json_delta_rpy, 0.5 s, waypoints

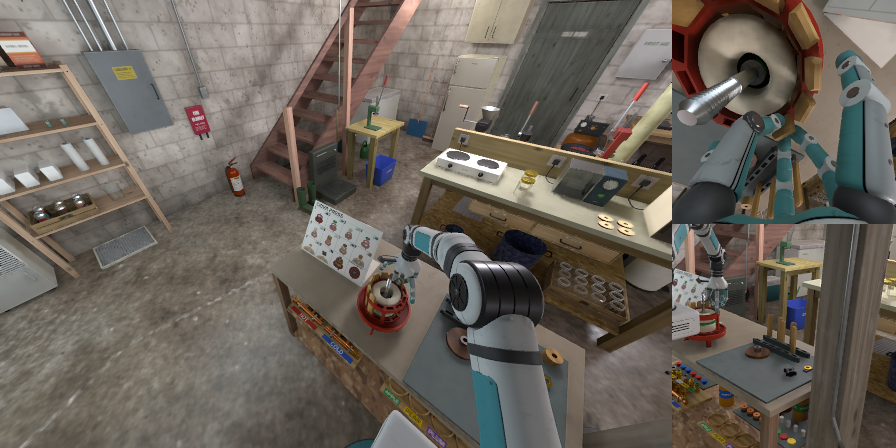R 589 392 182, -1 0 -100, 95 -32 -1, 10, tips 0 -12 147, 89 -29 145, 8 11 147, -8 11 147, -89 -29 145. Base. Camera 7 244 954, 57 49 -66, 65 -76 0

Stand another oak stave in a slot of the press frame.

{"arm": {"position": {"x": 1.0, "y": -0.4, "z": 30.2}, "grip": 0.17, "thumb": {"thumb_x": 0.0, "thumb_y": -11.3, "thumb_z": -1.6}, "index": {"index_x": 12.0, "index_y": -4.0, "index_z": -7.0}, "middle": {"middle_x": 5.6, "middle_y": 7.8, "middle_z": -0.3}, "ring": {"ring_x": -5.6, "ring_y": 6.8, "ring_z": -0.3}, "little": {"little_x": -11.0, "little_y": -4.0, "little_z": -6.0}}, "base": {"forward": 0.0, "left": -0.1, "turn_left": 0.0}}
